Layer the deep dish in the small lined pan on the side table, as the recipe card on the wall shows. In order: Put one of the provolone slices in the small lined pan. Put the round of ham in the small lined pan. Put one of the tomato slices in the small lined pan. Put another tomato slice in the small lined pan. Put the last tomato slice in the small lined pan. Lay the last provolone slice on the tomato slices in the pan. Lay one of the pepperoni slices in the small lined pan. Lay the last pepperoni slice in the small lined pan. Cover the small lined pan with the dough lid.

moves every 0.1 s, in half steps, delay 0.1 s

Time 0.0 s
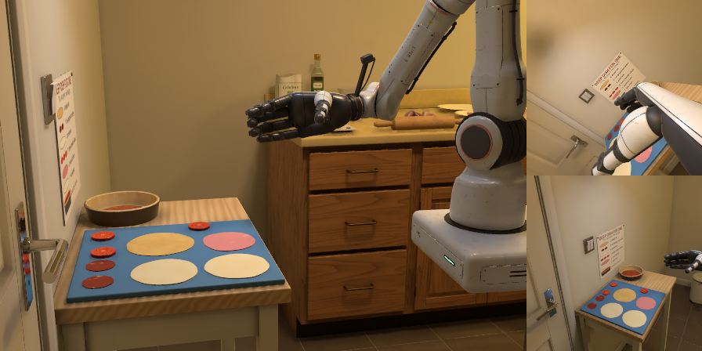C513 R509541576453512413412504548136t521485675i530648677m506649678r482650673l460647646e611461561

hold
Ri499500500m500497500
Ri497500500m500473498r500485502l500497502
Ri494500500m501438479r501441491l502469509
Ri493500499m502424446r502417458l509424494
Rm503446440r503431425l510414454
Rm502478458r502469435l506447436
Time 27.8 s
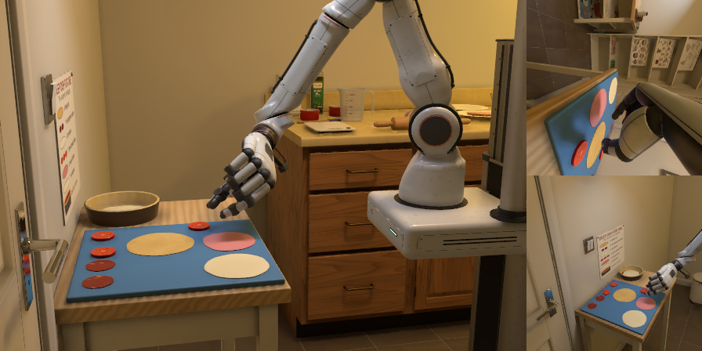C513 R476591567426557463545500411031t521530676i522602678m509562606r486557594l470556585e566467605

R516508490
hold
R501498501500498500500
hold
R500502500
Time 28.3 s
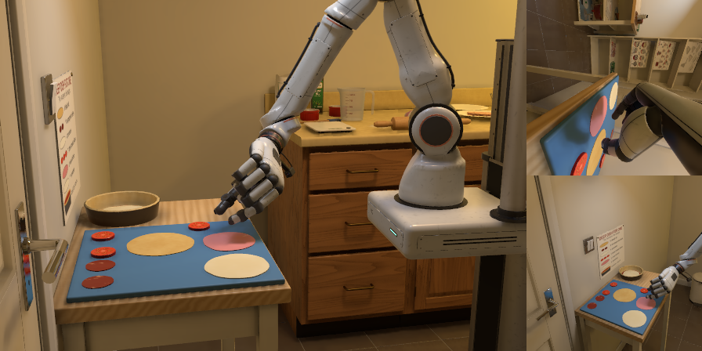C513 R478592566427557462546500411031t521530676i522602678m509562606r486557594l470556585e566467605

R496518496
R492532491
R490538493
R493534496
R499528499
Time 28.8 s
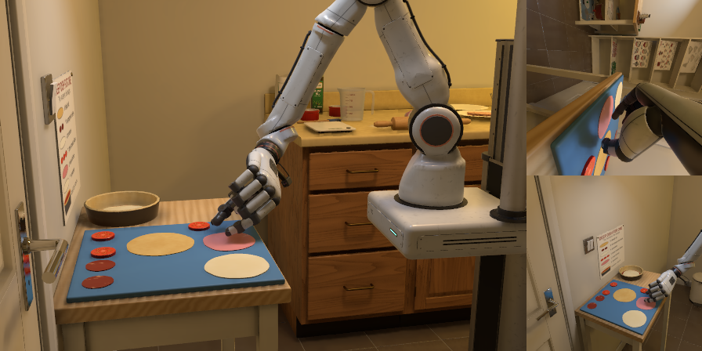C513 R476600564427557462546500411031t521530676i522602678m509562606r486557594l470556585e557470606

R501520499
hold
R501506501501500499500
hold
hold
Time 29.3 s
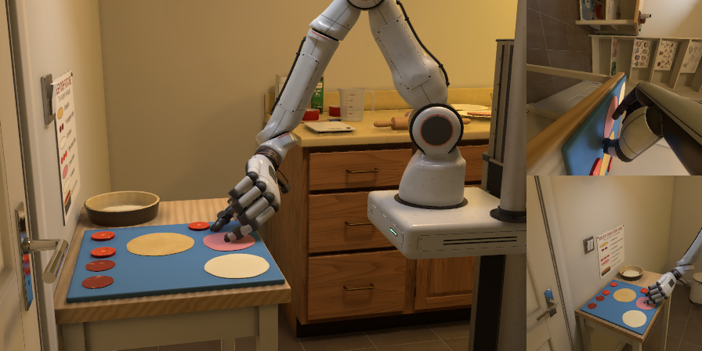C513 R476601564427557462546499411030t520531676i521602678m509562606r486557594l470556585e555471607

Rt501502500i501498500
R501506499t501505500i501495500
hold
Rt501504500
Rt501504500i501495500
hold
Rt501504500i501494500
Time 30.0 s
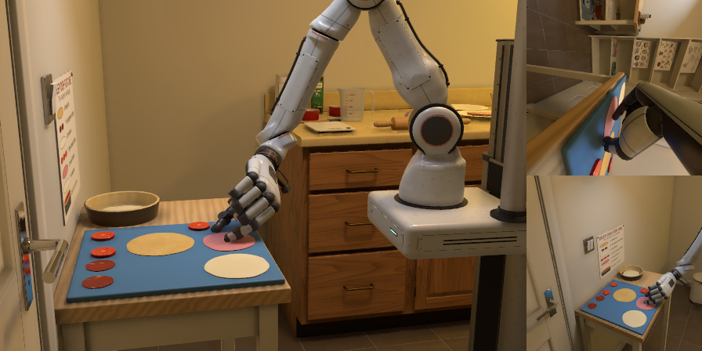C513 R476601564427557462546499411024t520536676i520601678m509562605r486557594l470556585e555471607

Rt501504500
Ri501493500
Rt501504500i501498499
R499506501t501504500
Rt501504500
Rt501504500i501499500
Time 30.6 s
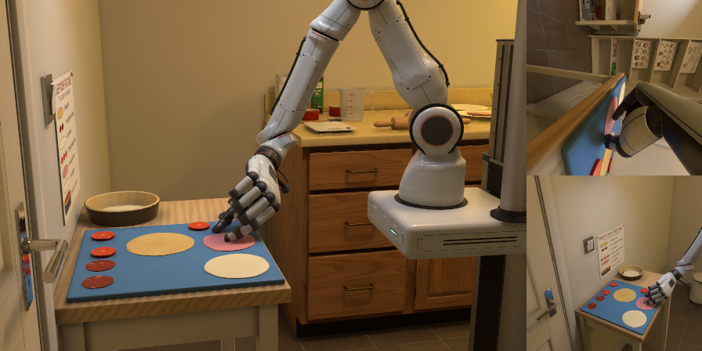C513 R476602564427557462546499411020t520541677i520602678m509562605r486557594l470556585e555471607

Ri501500500
Rt501504500
Rt501504500
Rt502504500
Rt502505500i501500500
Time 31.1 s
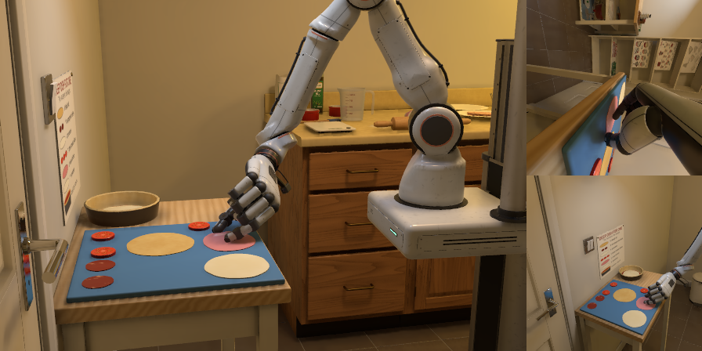C513 R476602564427557462546499411016t520545677i520603678m509562605r486557594l470556585e555471607

hold
Rt502505500
Rt502505500i502500501
Rt502506499
Rt502506499i501500500
Rt501505500
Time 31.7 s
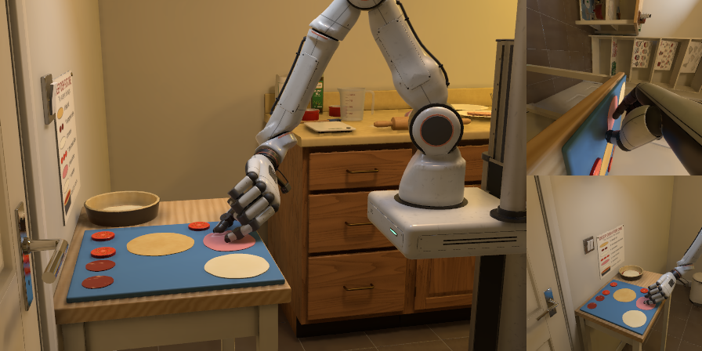C513 R476601564427557462546499411010t520552677i520604678m509562605r486557594l470556585e555471607

hold
Rt501503500
Rt502505500
hold
Rt502504500
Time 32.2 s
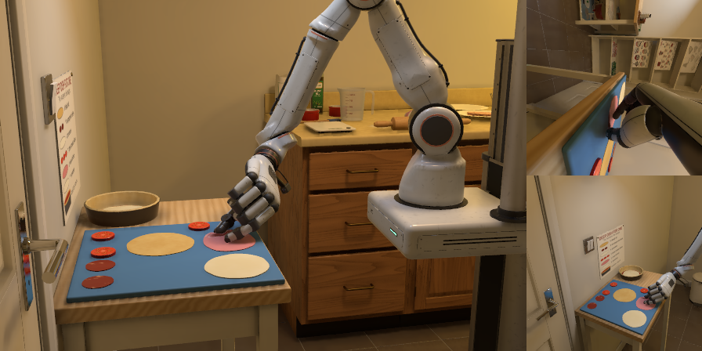C513 R476602564427557462546499411005t520557677i520604678m509562605r486557594l470556585e555471607

Rt502505499
Rt502505499i501500500
hold
Rt501504500
Ri501501501
Rt502500500i502500501
Rt502506498i502493500m500500498r500500498l501500498
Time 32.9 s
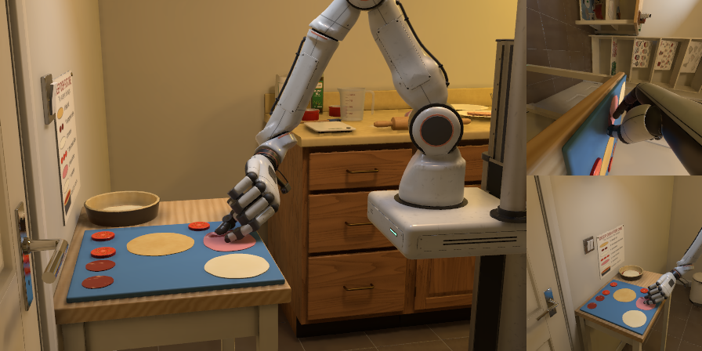C513 R476602564427557462546499411001t519561677i520605678m509562605r486557594l470556585e555471607

Rt503512495i503486498m500499495r500500496l501500496
Rt503515494i503483497r500500496
Rm500500495r500500496l501501496
Ri502488498m500500495r500500496l501501496
R501504501t501503499m500500496r500500496
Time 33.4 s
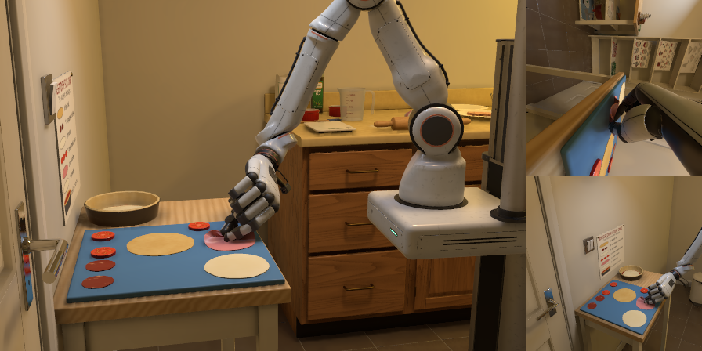C513 R476601564427557462546499411000t522573672i521597677m509561599r486557589l470557580e555471607

Rm500500496r500501496l500501497
R500502503t501503499m500500496r500501496l500501497
Rm500500496r499501496l500501497
Rt501504499i502492499m500501496r499501496l500501497
Rl500501497
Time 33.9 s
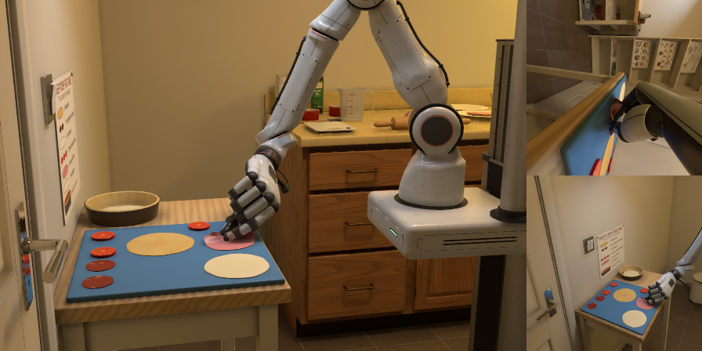C513 R476601564427557462546499411000t522573672i521596677m509562592r486558583l470558575e555471607

Ri502491498m500501497r500502498l500501498
Rt501505499m500501498r500502498
hold
Rr499502499
R501500501i502491498
R501488499
R503472497501502501500
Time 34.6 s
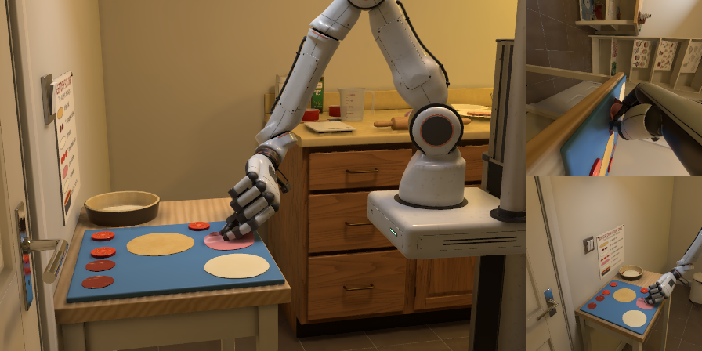C513 R476601564427557462546500411000t523573673i521594676m509564589r485561579l469559572e557471606

R506448494500506500500t500505498i501494499
R506428492500508500500
R504410490500510500500
R497402491500510500500i501494499
R470414504500512500500t499490503i499502502m500498516r501496514l501496512
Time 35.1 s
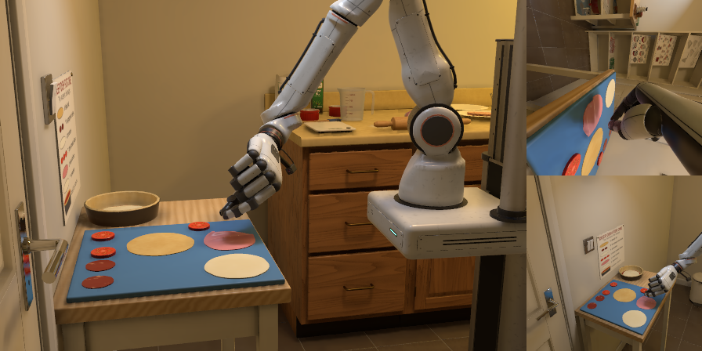C513 R477583562425557468540500408000t523574673i522591676m509564589r485561579l469559572e578463601

R440436519499512501500t499486503
R417466529499514501500i499500501
R409490535499518501500i500496500
R412500535499522501500i500495500
R447500523i500496500
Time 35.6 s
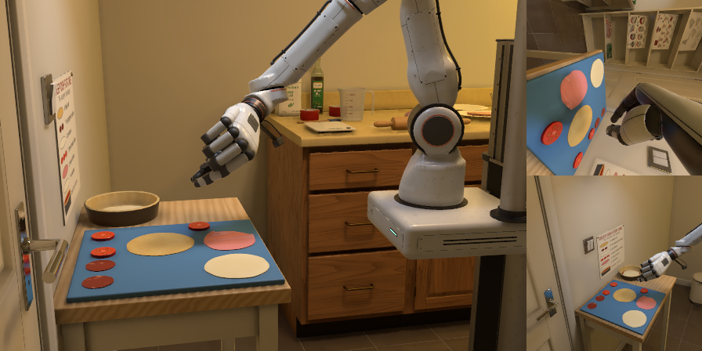C513 R458572568421558478526500404000t522560676i522590678m509562605r486557593l470555584e573464602

R484498510i500495500
Ri500495500
R503500500501502501500i501495500
R503500500i501495500
Ri501495500
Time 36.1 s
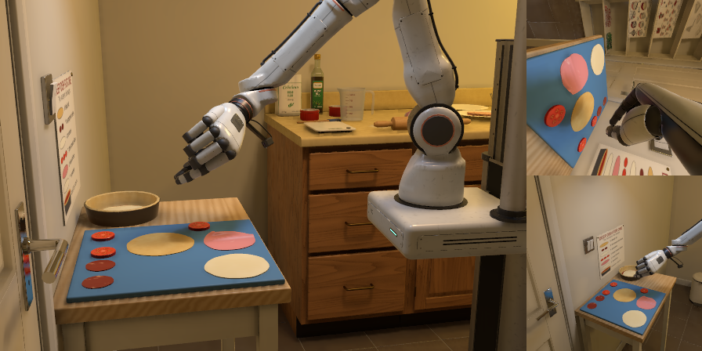C513 R453572571420558482522500402000t522560676i523583678m509562605r486557593l470555584e572464602

R503500500t500493500i500498500
R516510499500496500500t500487500i499505500
R535526496500492500500t499483500i498512500
R557544496500484500500t500482500i499516500
R574558493500476500500t500483500i499517500
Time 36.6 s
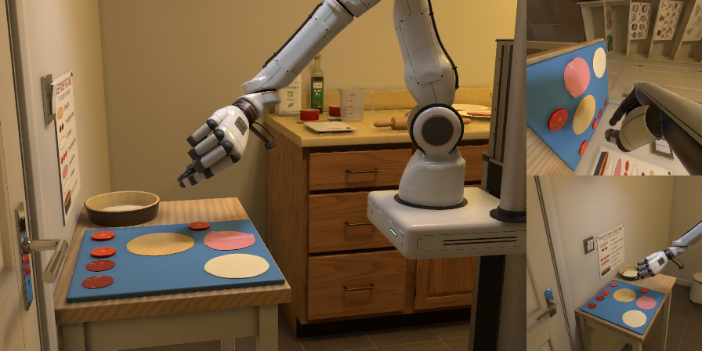C513 R458576570421557479526500404009t521545676i522588678m509562605r486557593l470555584e571465603

R579562493500474500500
R577560493500476500500t500494500
R561548494501482499500
R540532495500488497500
R521516496
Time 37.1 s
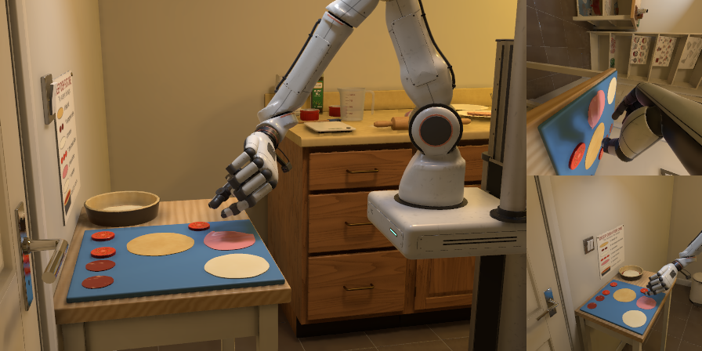C513 R477590567426557463545501411030t521531676i521602678m509562605r486557593l470555584e566467606

hold
hold
hold
hold
hold
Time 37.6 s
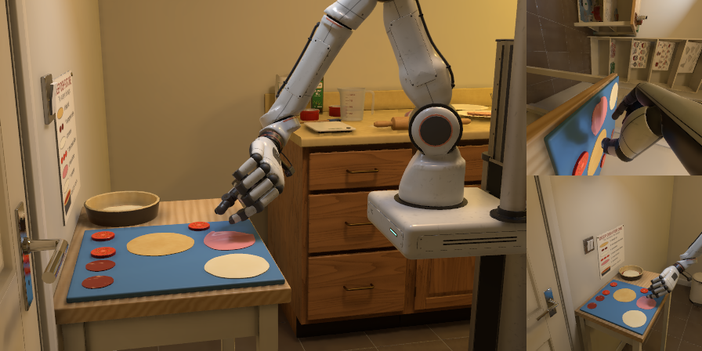C513 R479592567427558462546500411030t521531676i521602678m509562605r486557593l470555584e566467606

R500498503
hold
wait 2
R493516496
R486534491
R487540493
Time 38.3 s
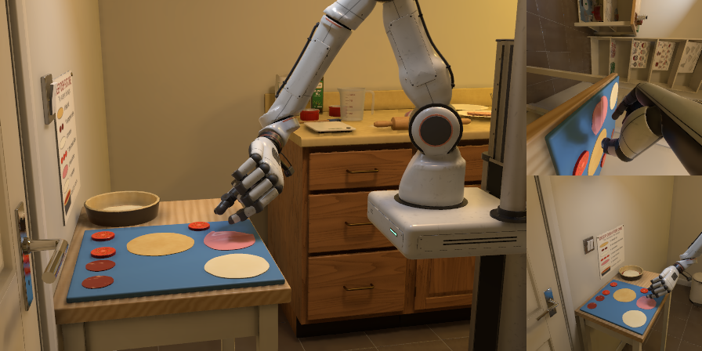C513 R477594566428558462546500411030t521531676i521602678m509562605r486557593l470555584e561468606

R493534496
R499526499
R500518500
hold
R500506500
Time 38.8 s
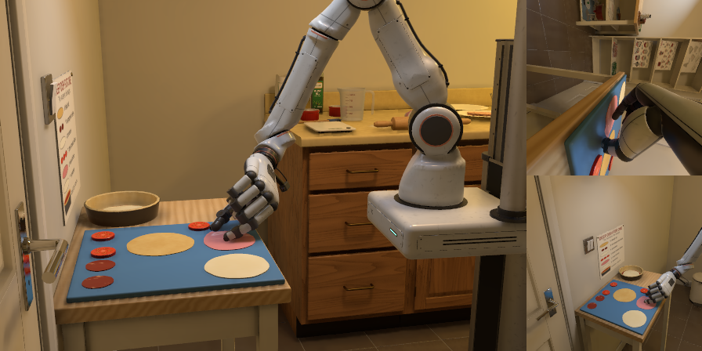C513 R476601565427557462546500411030t521531676i521602678m509562605r486557593l470555584e555471607

hold
Ri501501500
hold
Rt501503500i501497500
Rt501505500i501496500
hold
Rt501504500i501495500
Rt501504500
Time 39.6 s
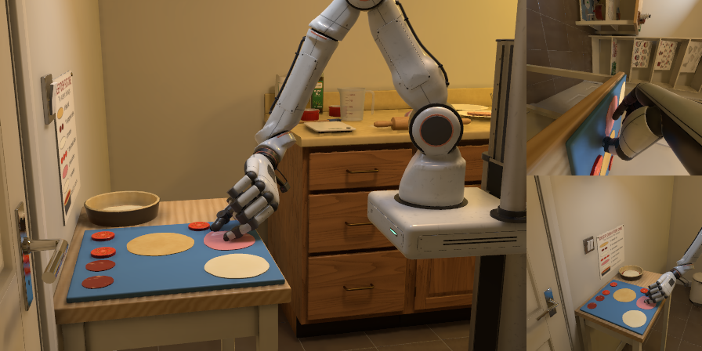C513 R476601565427557462546499411026t520535676i520601678m509562605r486557593l470555584e555472607

Rt501504500
Rt501504500i501494500
Rt501504500
Rt501504500i501499500
Rt501504500
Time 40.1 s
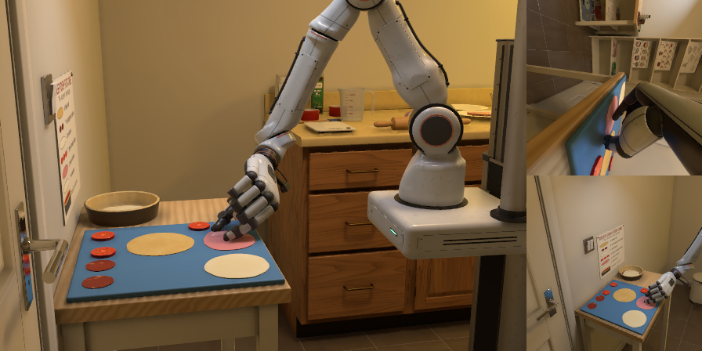C513 R476601565428557461546499411020t520539676i520600678m509562605r486557593l470555584e555472607

Rt501504500
Rt501504500
Rt501504500
Rt501504500
Rt501504500
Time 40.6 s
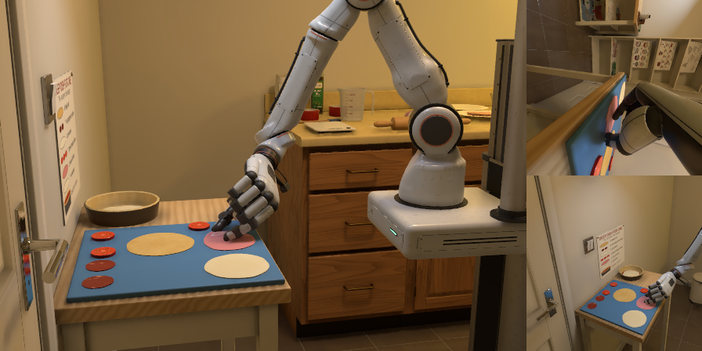C513 R476601565428557462546499411016t520545677i520602678m509562605r486557593l470555584e555472607

Rt501504500
Rt501504500
Rt501504500i501498500
Rt501504500
Rt501505500
